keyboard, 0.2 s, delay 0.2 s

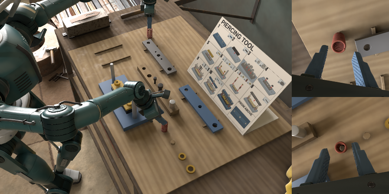R 57 954 709, 49 87 10, 21 0 -98, 40. L 14 958 1318, 0 100 0, -6 0 -100, 44. Base. Camera 1065, 0 76 65, 100 1 0

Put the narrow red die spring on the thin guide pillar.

R> d1 f5 w1
